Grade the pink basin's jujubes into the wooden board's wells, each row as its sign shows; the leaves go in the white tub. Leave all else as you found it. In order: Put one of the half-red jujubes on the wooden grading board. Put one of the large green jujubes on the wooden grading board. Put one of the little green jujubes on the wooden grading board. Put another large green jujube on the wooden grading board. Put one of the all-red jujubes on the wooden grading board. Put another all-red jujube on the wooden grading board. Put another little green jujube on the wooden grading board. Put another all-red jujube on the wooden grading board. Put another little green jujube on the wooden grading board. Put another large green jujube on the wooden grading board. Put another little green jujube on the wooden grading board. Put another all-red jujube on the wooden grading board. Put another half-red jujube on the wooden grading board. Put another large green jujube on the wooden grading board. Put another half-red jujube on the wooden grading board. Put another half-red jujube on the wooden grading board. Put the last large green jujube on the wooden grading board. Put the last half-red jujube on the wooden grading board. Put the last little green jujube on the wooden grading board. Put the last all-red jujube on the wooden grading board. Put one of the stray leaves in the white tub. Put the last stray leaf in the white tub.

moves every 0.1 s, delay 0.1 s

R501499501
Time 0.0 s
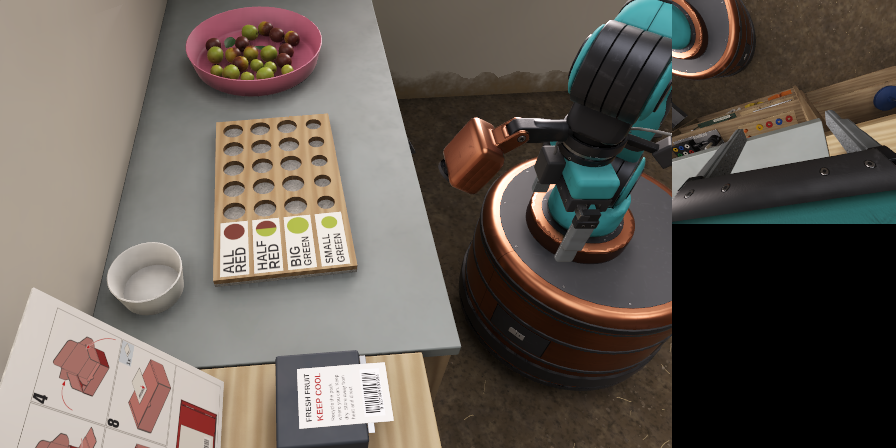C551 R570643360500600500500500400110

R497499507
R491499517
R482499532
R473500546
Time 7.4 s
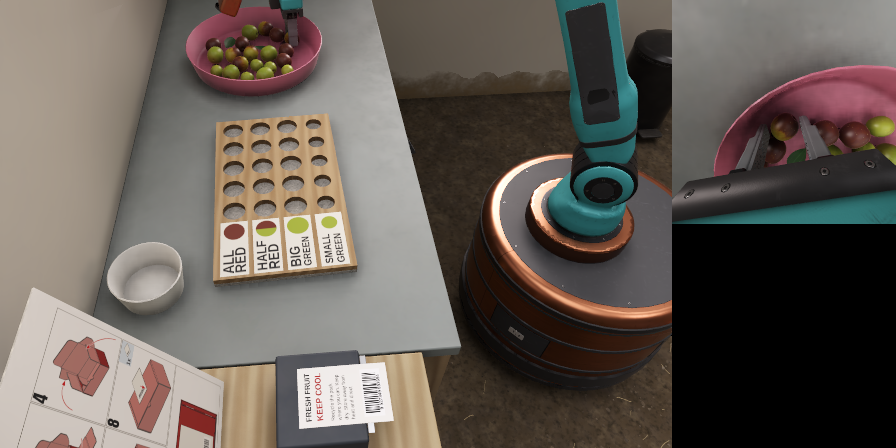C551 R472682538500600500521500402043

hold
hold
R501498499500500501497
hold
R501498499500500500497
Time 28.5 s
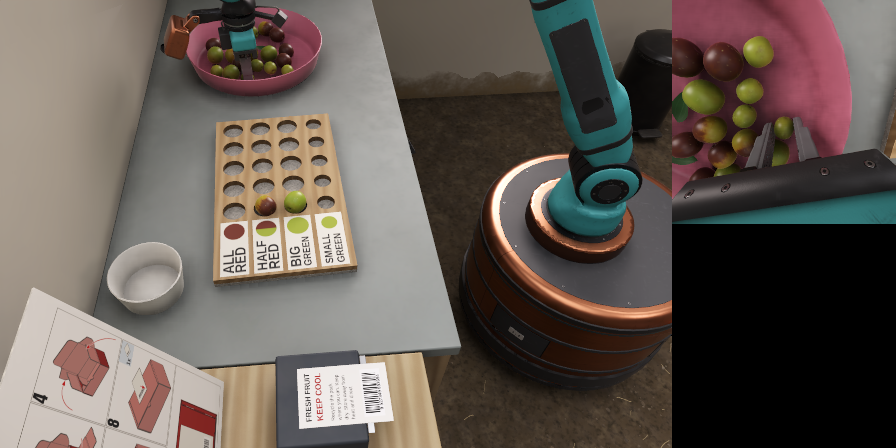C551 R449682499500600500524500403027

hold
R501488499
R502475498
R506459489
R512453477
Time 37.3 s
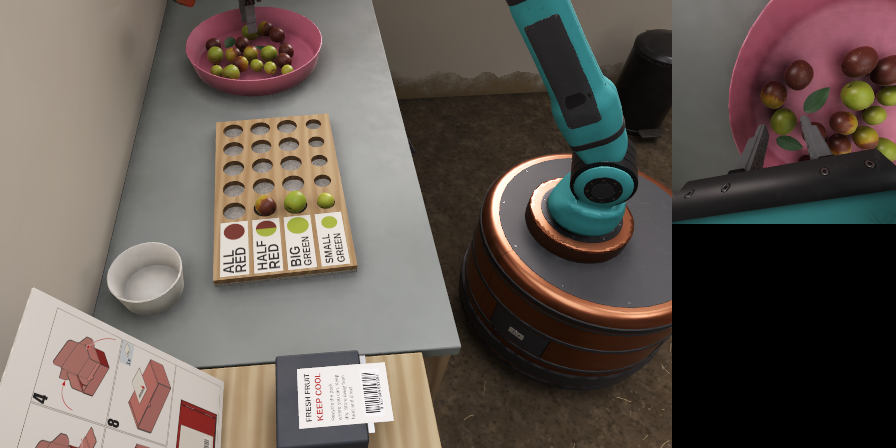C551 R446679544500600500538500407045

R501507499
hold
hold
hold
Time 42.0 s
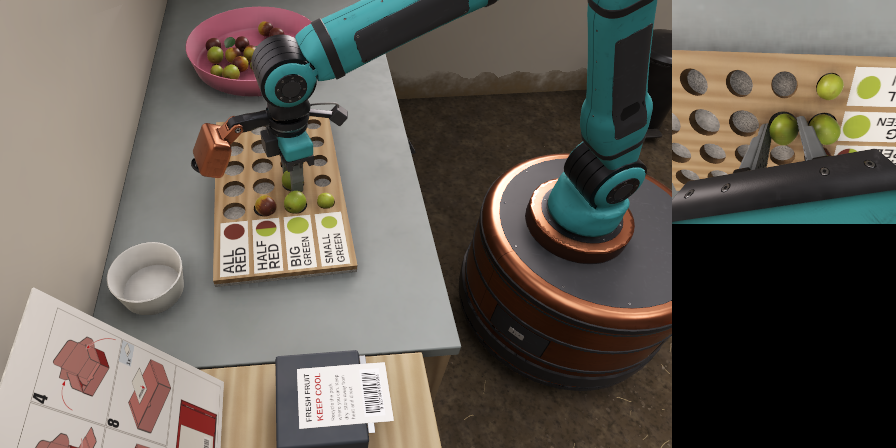C551 R479680416500600500538500407037

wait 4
R500498502
R500498503
hold
hold
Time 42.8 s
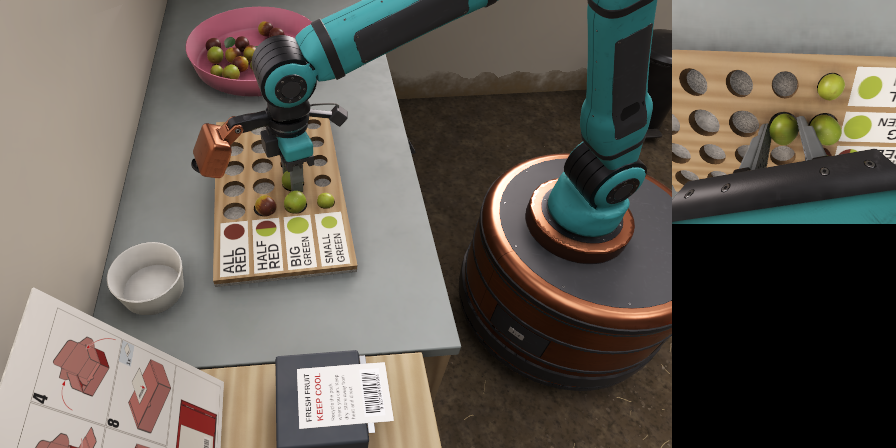C551 R478680417500600500538500407037

hold
R501498501500500500507
R501496501
R501486501
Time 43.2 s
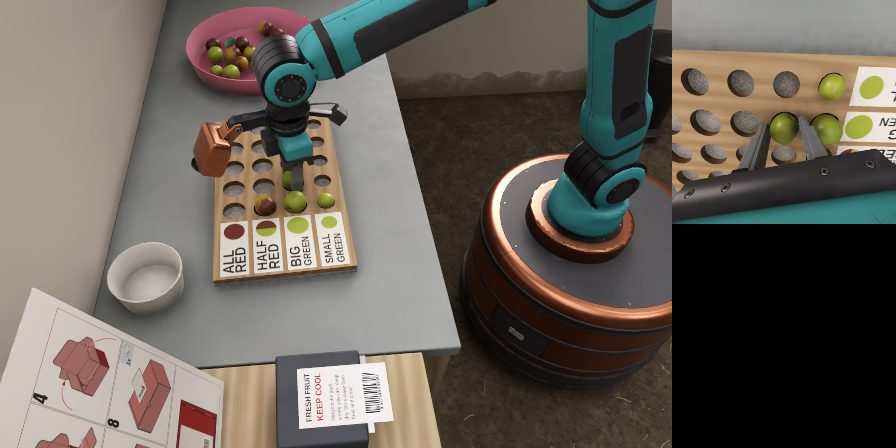C551 R478680417500600500538500407044

R501476504
R500468519
R498467537500499500500
R496475555500497500500
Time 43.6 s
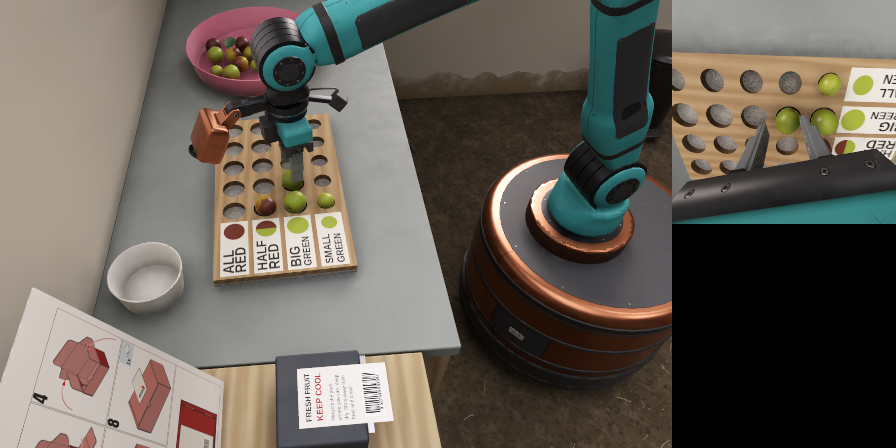C551 R478671422500600500538500407044

R496486564500495500500
R496494569500493500500
R496497571500492500500
R496498572500490500500
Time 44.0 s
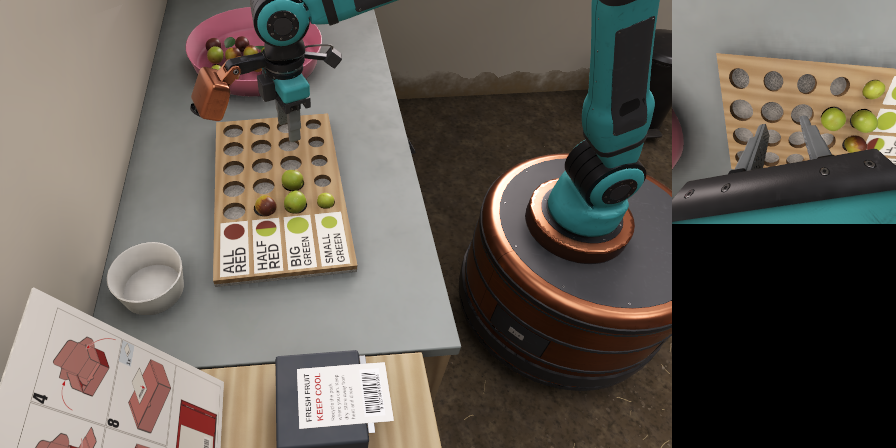C551 R476668444500600500544500410044

R496499572500489500500
R496499571500488500500
R496499571501488500500
R496499571501488500500
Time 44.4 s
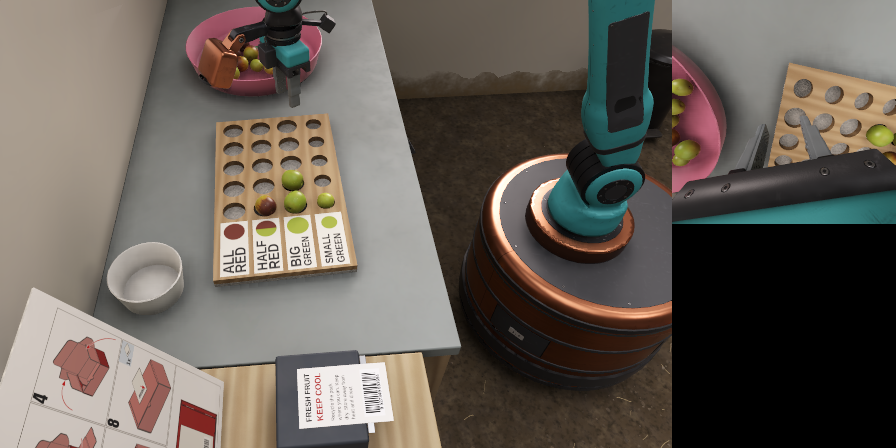C551 R474668469500600499556499417044

R496499571501488500500
R496499571500489500500
R496499571500489500500
R495499571501490500500
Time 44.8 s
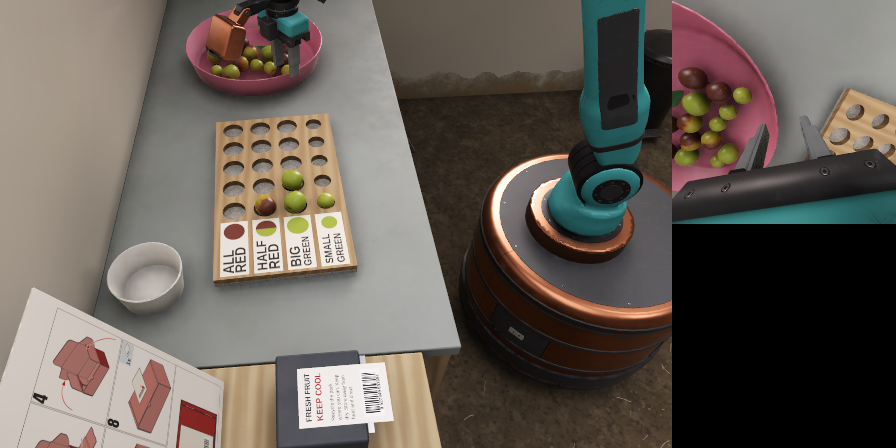C551 R472668493500600499567499426044

R495499570501491500500
R496501567501493500500
R496502562
R498506548501497500500
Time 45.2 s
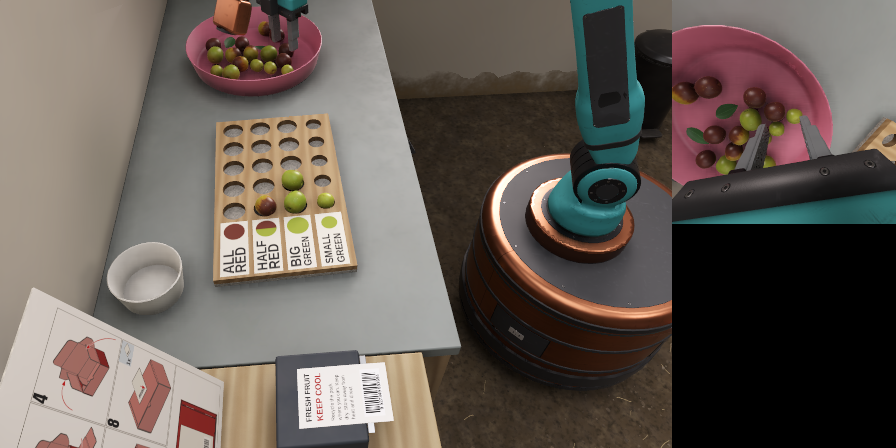C551 R470669516500600499574499432044

R498507532
R500505516
hold
hold
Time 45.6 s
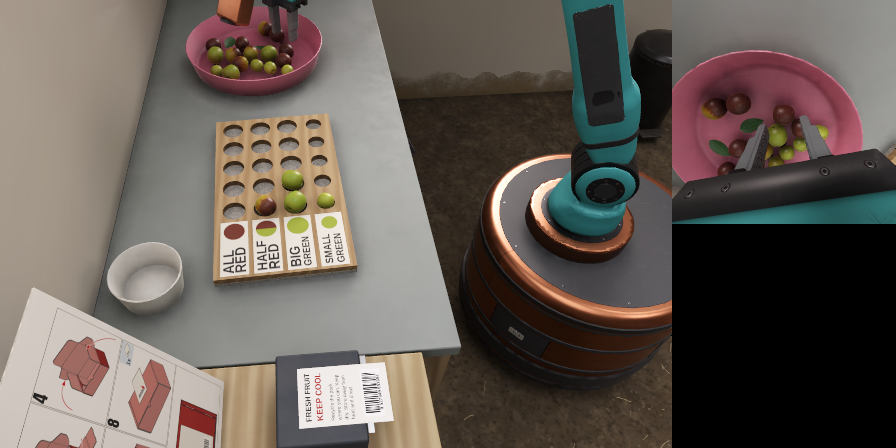C551 R469671525500600500575500433044

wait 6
R501499497
hold
hold
hold
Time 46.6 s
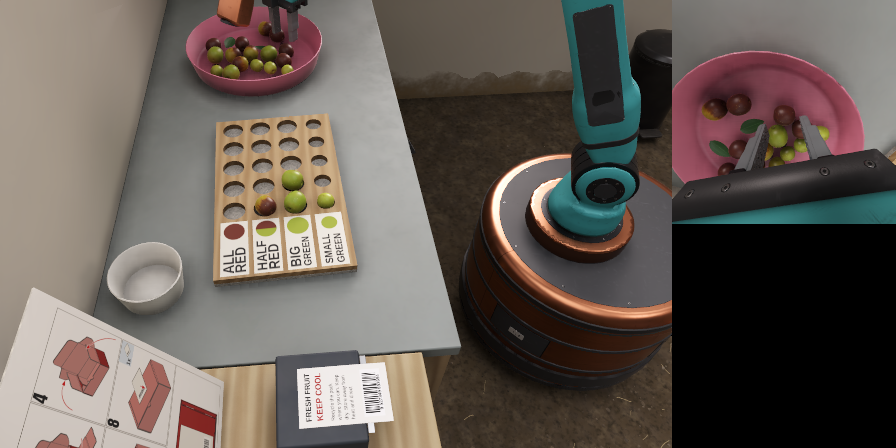C551 R469671525500600500575500433044

hold
R501506499
R501515498
R501523498
R501525499
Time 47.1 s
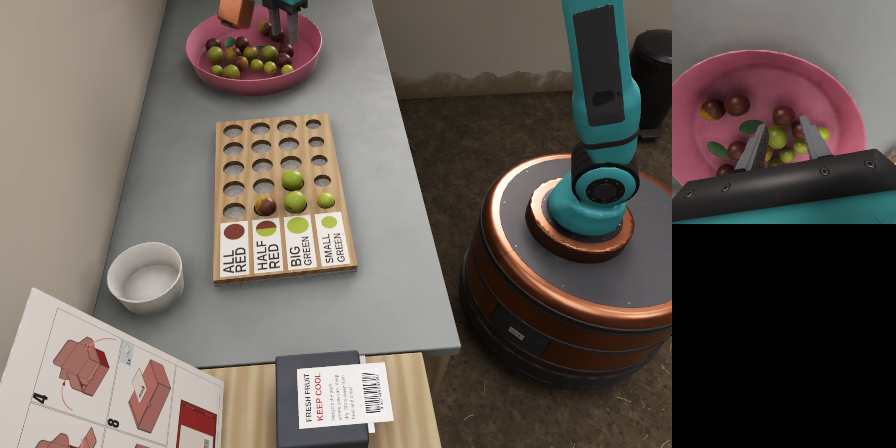C551 R469674524500600500575500433044

R501520499
R501514499
R500506499
R501502499
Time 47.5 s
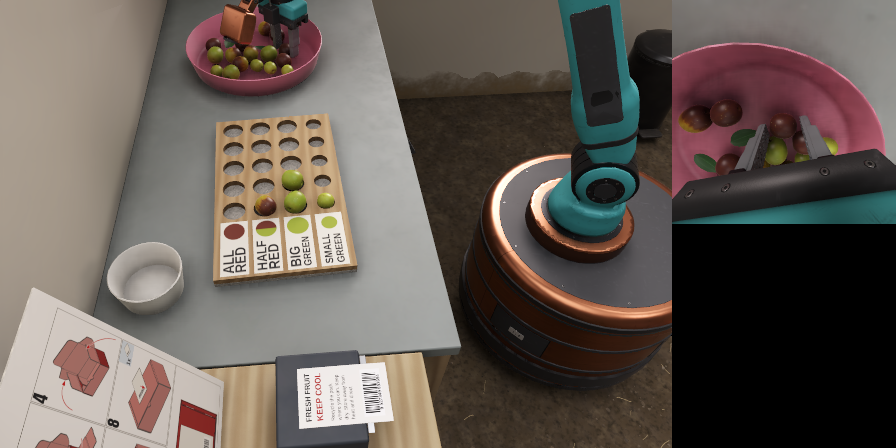C551 R469681524500600500575500433044

hold
hold
hold
R501499499500500500497
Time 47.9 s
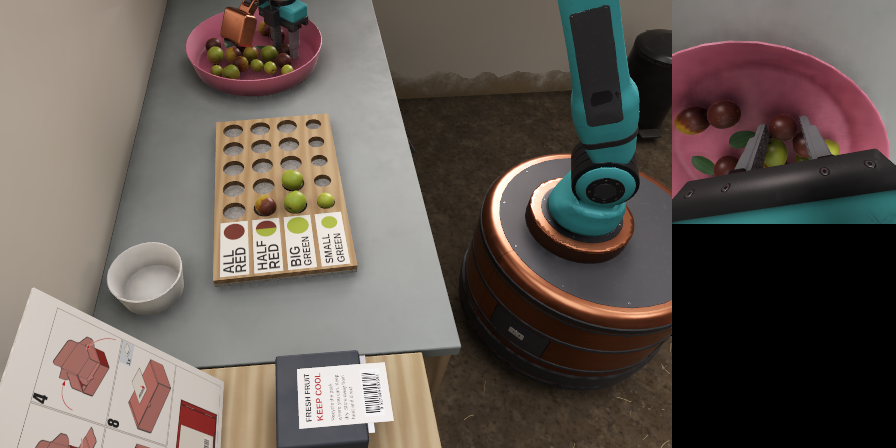C551 R469682524500600500575500433044

hold
R501499499500500500497
hold
R501498500500500500497
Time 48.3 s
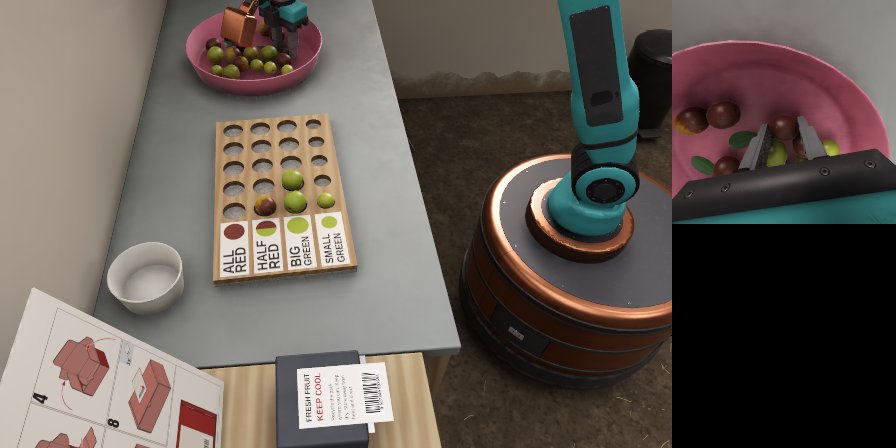C551 R469682524500600500575500433038

hold
R500498500500500500497
hold
hold
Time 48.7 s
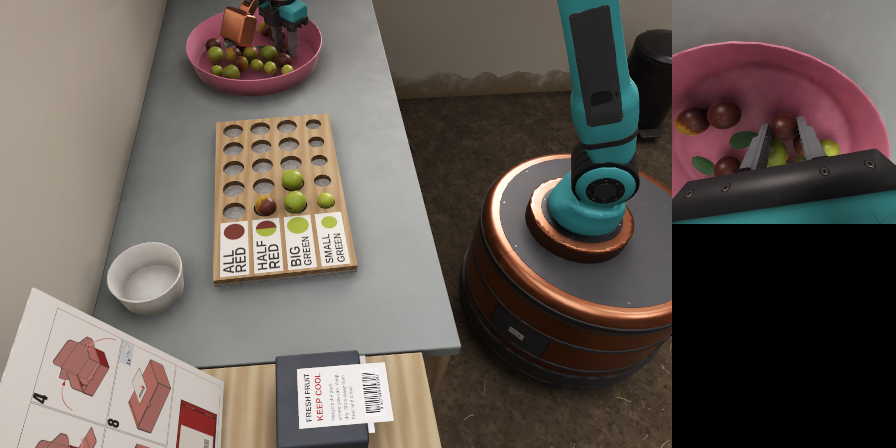C551 R469682524501600500575500433036

hold
R501487499500500501497
R501475497
R500460488
R498454475
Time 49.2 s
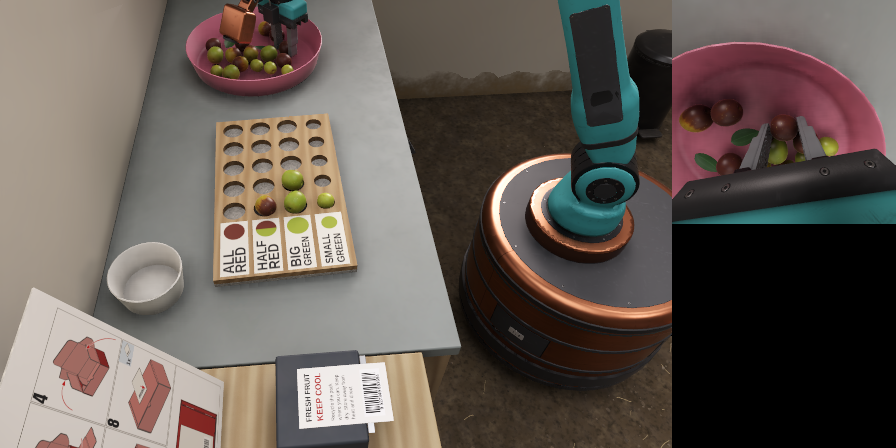C551 R469677524500600500575500433036

R495461457
R493474443
R492487433
R491494430
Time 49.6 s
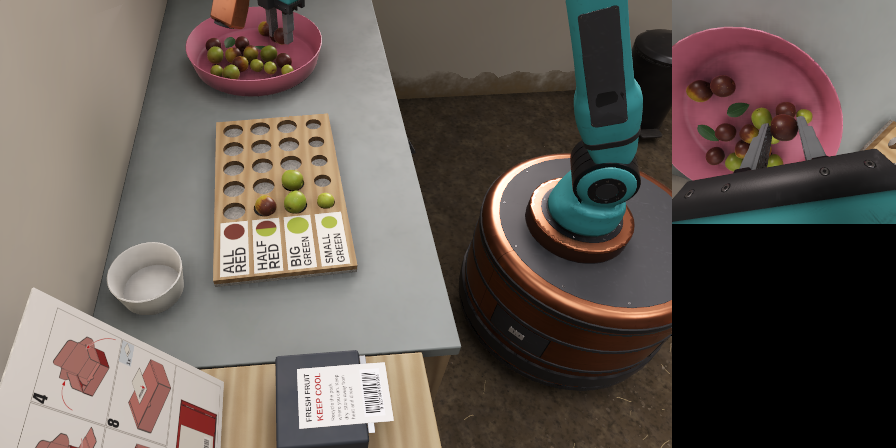C551 R468666510500600500575500433036

R491497430
R491498430
R492499430
R492499430
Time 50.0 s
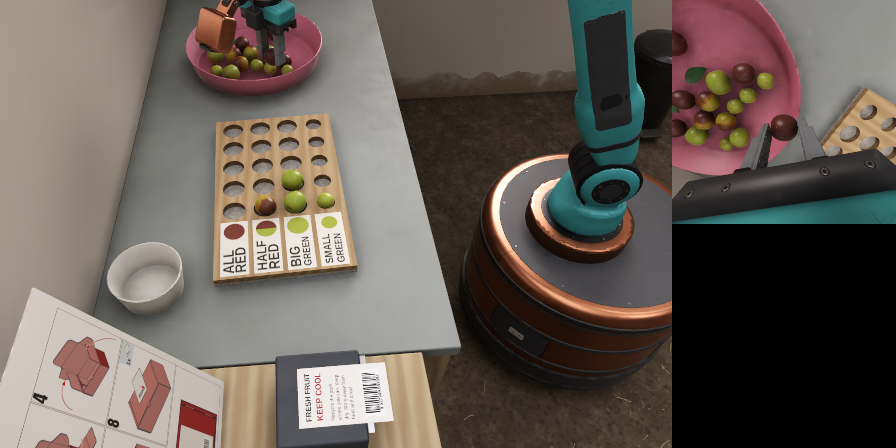C551 R464665486500600500575500433036

R492499430
R491498430
R491498430
R492499430
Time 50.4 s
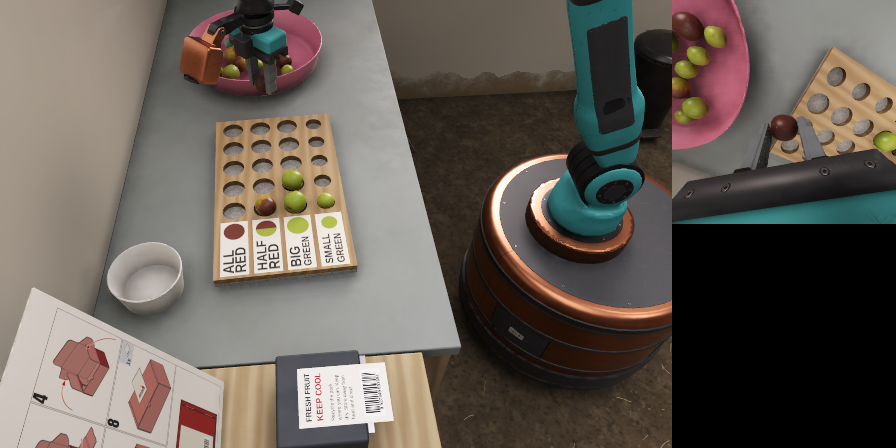C551 R461665462500600500575500433036

R492499431
R492499431
R492499431
R491499431
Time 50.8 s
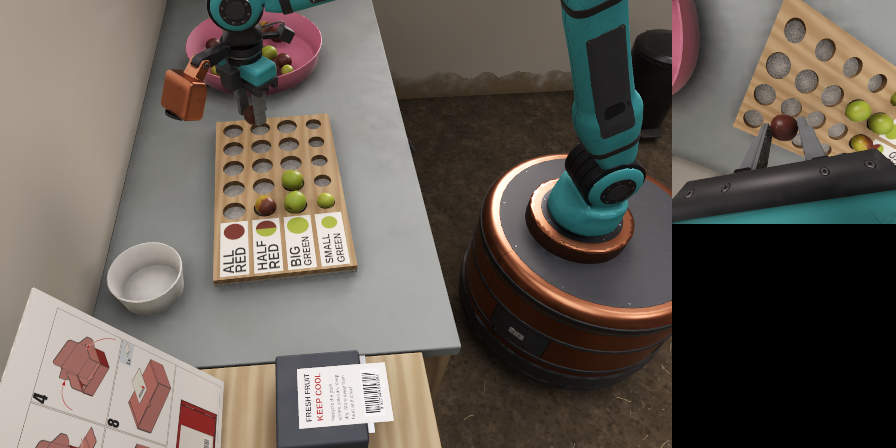C551 R459665438500600500574500433036

R491500431
R491501432
R492509434
R493518441
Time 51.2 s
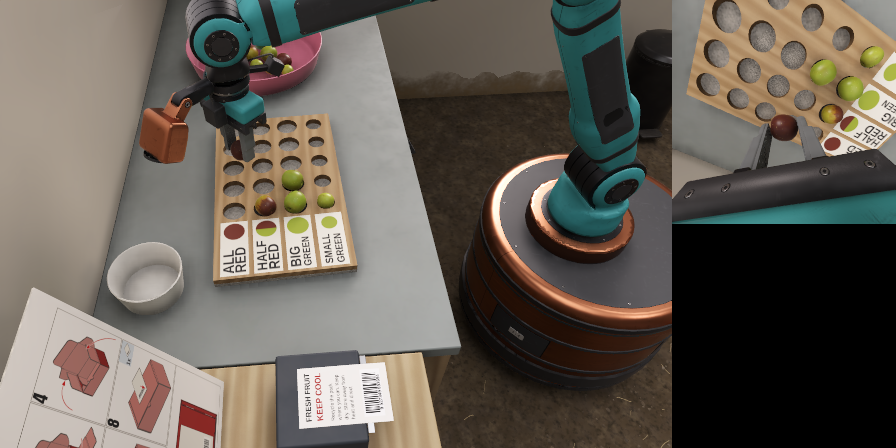C551 R455665414500600500575500433036

R496529458
R498534476
R500531491
R501522498
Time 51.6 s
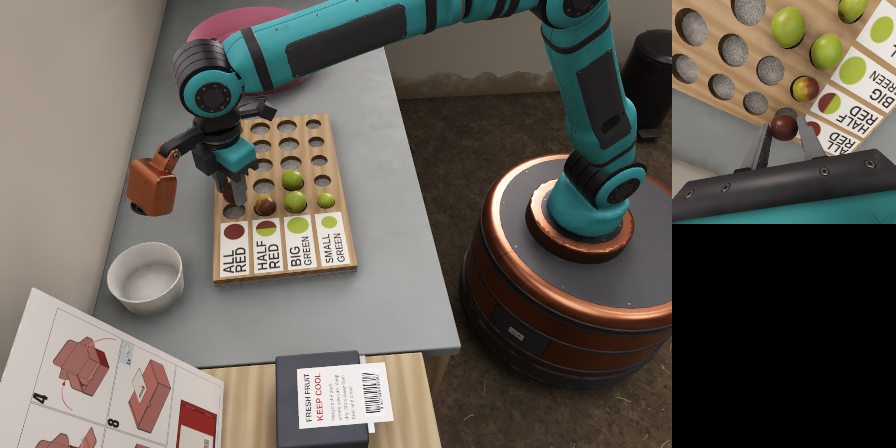C551 R454676400500600500574500433036

R501512500
hold
hold
hold
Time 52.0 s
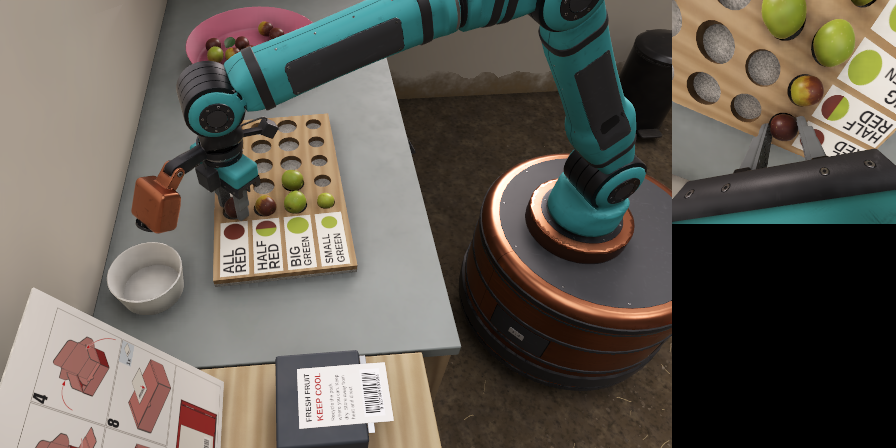C551 R454680399500600500575500433036

hold
hold
hold
R500498503
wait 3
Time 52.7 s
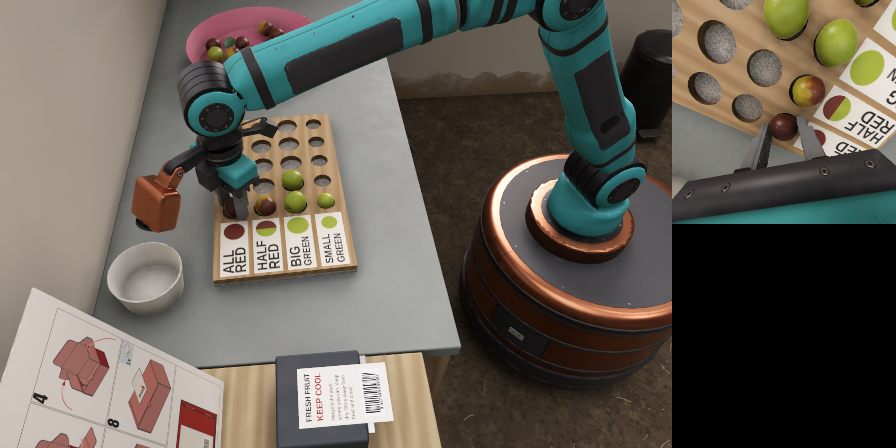C551 R454680400500600500575500433036

hold
R501498501500500500507
R501495501
R501486501
R501476504
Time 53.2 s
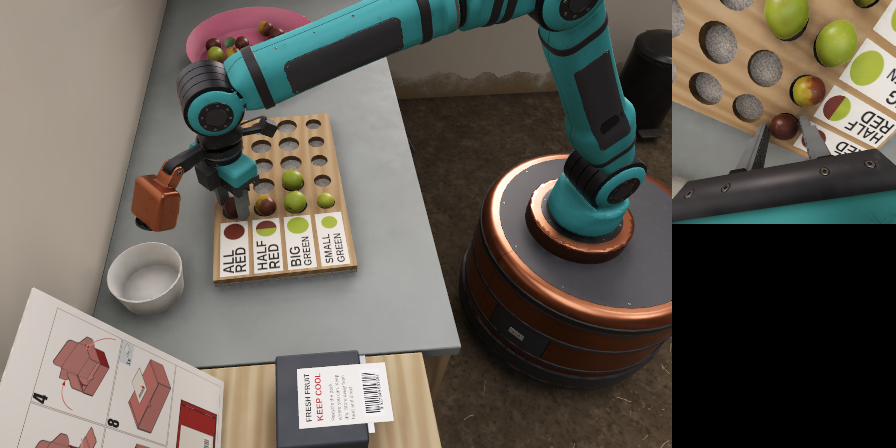C551 R454679400500600500575500433043

R503468518500501500500
R504467535500502500500
R505474553500504500500
R506485564500505500500
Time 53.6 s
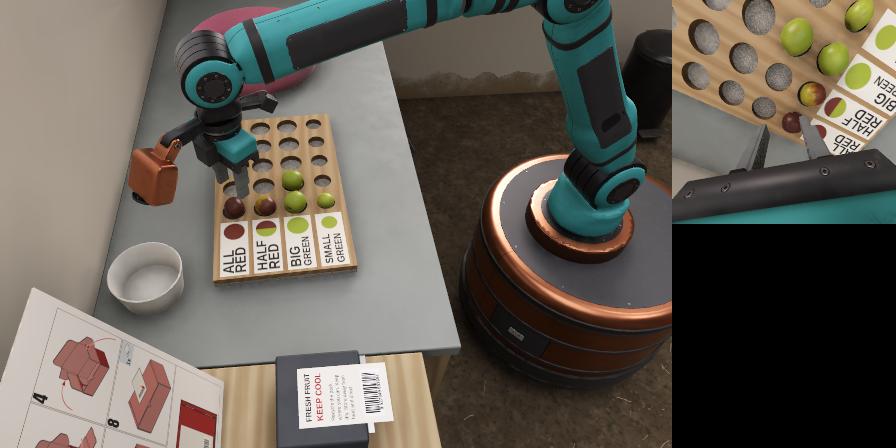C551 R454669409500600500573500432043

R506494569500507500500
R506497570500509500500
R506498570500511500500
R506498570500513500500
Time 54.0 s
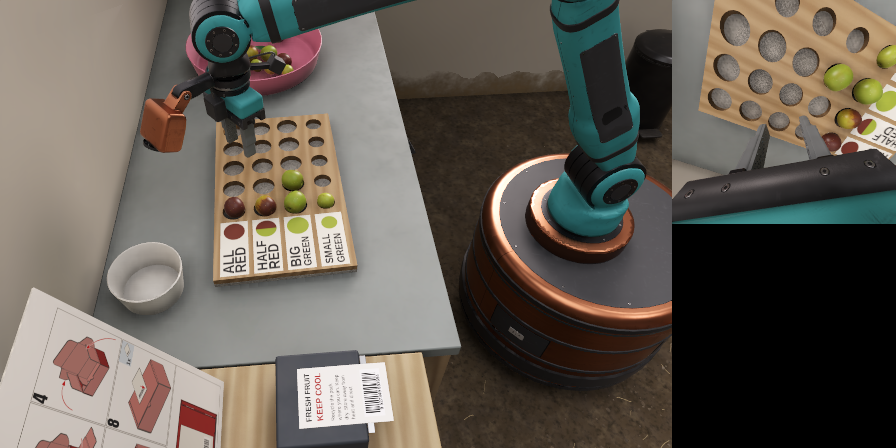C551 R456668433500600500566500425043

R506498571500514500500
R506499571501515500500
R506498571501516500500
R506498570501517500500
